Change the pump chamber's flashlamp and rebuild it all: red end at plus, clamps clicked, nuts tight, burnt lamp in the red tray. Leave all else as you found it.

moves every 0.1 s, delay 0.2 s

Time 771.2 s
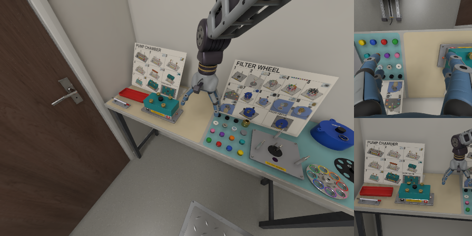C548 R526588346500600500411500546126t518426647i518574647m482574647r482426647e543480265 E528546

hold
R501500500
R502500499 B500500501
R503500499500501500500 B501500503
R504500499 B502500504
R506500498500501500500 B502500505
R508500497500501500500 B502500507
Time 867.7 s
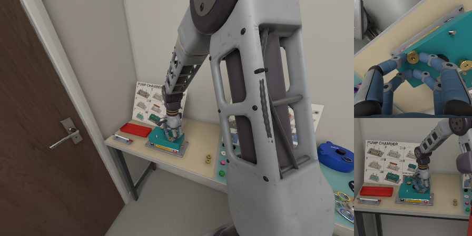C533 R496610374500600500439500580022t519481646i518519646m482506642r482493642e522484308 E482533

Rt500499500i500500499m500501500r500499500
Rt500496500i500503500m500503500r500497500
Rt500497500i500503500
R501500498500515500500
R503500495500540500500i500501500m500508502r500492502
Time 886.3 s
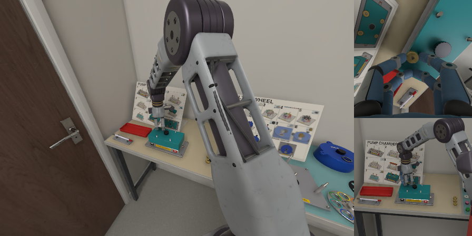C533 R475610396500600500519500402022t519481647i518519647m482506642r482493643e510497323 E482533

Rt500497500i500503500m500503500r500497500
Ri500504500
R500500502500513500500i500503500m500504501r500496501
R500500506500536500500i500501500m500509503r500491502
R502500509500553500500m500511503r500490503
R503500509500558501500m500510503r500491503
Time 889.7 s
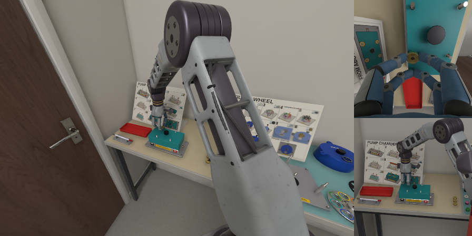C533 R475610398500600500475500403020t519482646i518518646m482506643r482494642e510498324 E482533

R500500499500491500500t500499500i500501500m500500499r500500499
Rm500501500r500499500
R500500500t500499500
Rt500499500i500500499m500501500r500499500
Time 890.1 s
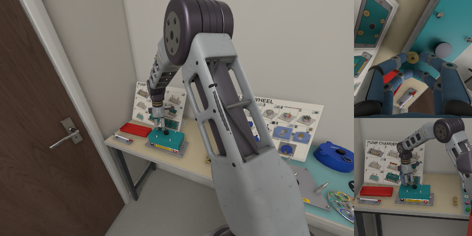C533 R475610396500600500519500402022t519481647i518519646m482506643r482493643e510497323 E482533

Rt500495500i500504500m500505500r500495500
Ri500505500m500511502r500489502
R500500502500516500500t500497500m500512503r500488503
R500500506500540500500t500501500i500501500m500510503r500491503
R501500508500555500500t500501500i500499500m500506502r500494502
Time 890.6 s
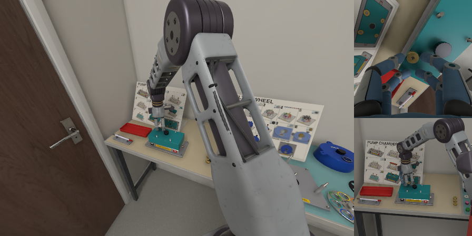C533 R475610396500600500517500401032t519476647i518523646m482514644r482485644e510497323 E482533

R503500509500559500500m500504501
R505500508500559500500
R506500507500559501500
R507500504500559501500r500499500
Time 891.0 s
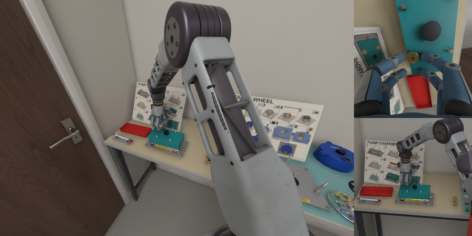C533 R476610399500600500450500414031t519477647i518524646m482522647r482478646e510499325 E482533

R509500503500560500500m500499500r500500501
R509500501500560500500t500504500i500497500m500496500r500504500
R509500499500560500500t500505500i500496500m500495500r500505500
R508500497500559500500t500505500i500496500m500495500r500506500
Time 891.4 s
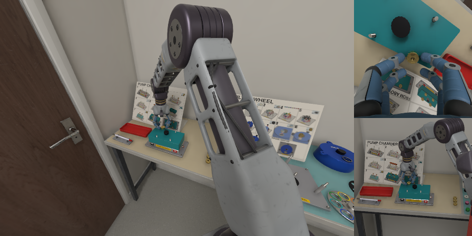C533 R479610401500600500400500496030t519477647i518523646m482522647r482477647e512499326 E482533

R508500495500559500500t500504500i500496500m500496500r500504500
R505500496500544501500t500502500i500499500m500499500r500502500
Rt500508497i500490496m500490496r500510496
R499500501500488500500t500514494i500481492m500482492r500518492
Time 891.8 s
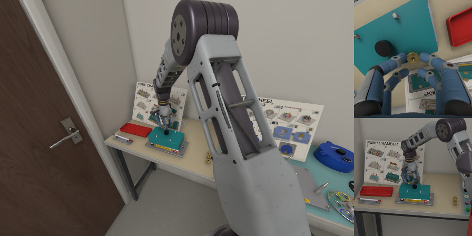C533 R483610399500600500432500573023t519482647i518520647m482517647r482483647e513498325 E482533

R495500504500461499500t500516493i500478491m500480491r500520491
R493500505500446499500i500479492m500488495r500512495
R491499504500442500500t500515494
R491499501500441500500i500481493m500492497r500508497
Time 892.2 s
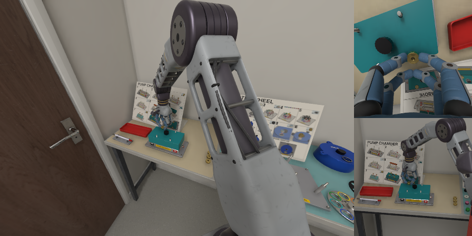C533 R482610400500600500414500551019t519483646i518518646m482506642r482494642e513498325 E482533

R491500499500441500500t499514495i500482494m500493497r500507497
R491500498500442500500t499512496i500484495m500494498r500506498
R492499496500442500500t500511496i500486495m500496498r500504498
R493500494500441500500t500510496i500488496m500498499r500502499
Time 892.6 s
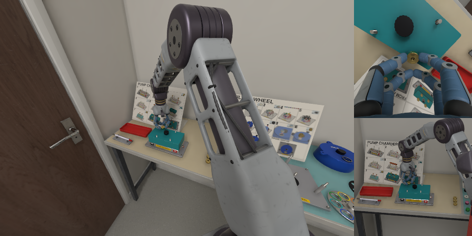C533 R478610401500600500403500476019t519483646i518518646m482506643r482494643e511499326 E482533

R494500493500441500500t500508497i500490497m500500501r500500499
R496500492500442499500t500507498i500492498m500501501r500498501
R498500491500442499500i500493498m500502501
R499500493500455500500t500503499i500496499m500500499r500500501
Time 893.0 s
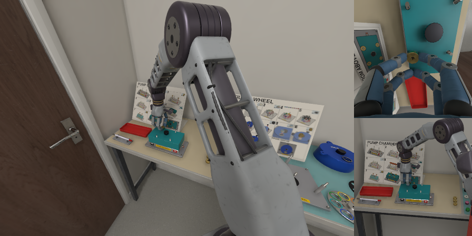C533 R475610398500600500466500406020t519482647i518518646m482507644r482493643e510499325 E482533

R500500497500477500500t500501500i500499500m500499499r500501499
R500500499500493500500t500500499i500501500m500500499
Rt500499499m500501500r500500499
Ri500501499r500499500
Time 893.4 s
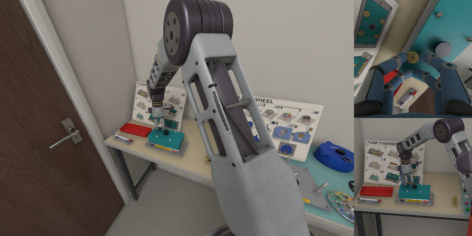C533 R475610396500600500519500402022t519481647i518519647m482508643r482493644e510498323 E482533

R500500500500500500500t500498500m500502500r500498500
Rt500495500i500505500m500507501r500493501
R500500500500501500500m500511502r500489502
R501500503500520500500t499498500i500503500m500511502r500489502
R501500507500544500500t499501500m500508502r500491502
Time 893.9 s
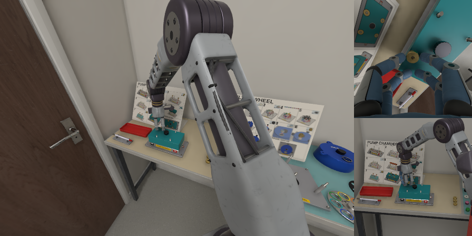C533 R475610396500600500519500402030t519477647i518522646m482512644r482489644e510497323 E482533

R502500509500556501500i500499500
R503500509500559501500t500501500m500503501r500497501
R505500507500560500500
R506501506500560500500
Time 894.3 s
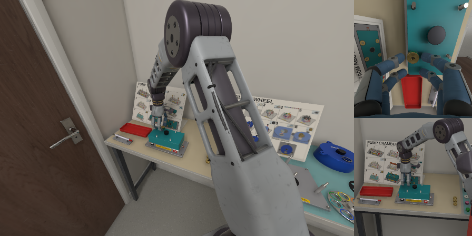C533 R476610399500600500456500410031t518477647i518524646m482521646r482478646e510499324 E482533

R508500504500560500500
R509500503500559500500t500501500
R509500500500559500500t500504500i500496500m500496500r500504500
R509500498500560501500t500505500
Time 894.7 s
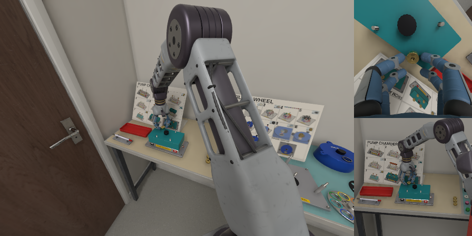C533 R478610401500600500405500468030t518477647i518523646m482523646r482478646e511499326 E482533

R508500497500560501500t500505500i500495500m500496500r500504500
R507500496500558500500t500504500i500496500m500496500r500504500
R504500496500539500500t500505498i500494498m500494498r500506498
R501499499500513500500t500511495i500485494m500486494r500514494
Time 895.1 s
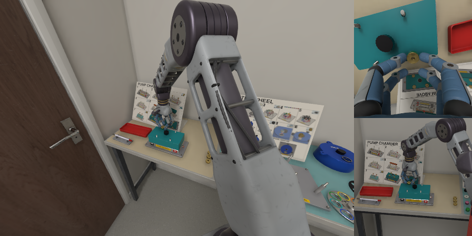C533 R482610400500600500416500554023t518481647i518520647m482519646r482481646e513498326 E482533

R498500502500482500500t500517492i500476489m500479490r500521490
R495500504500456500500m500483492
R492499505500444500500t500518493i500476490r500512495
R491499503500442500500t500517493m500489496
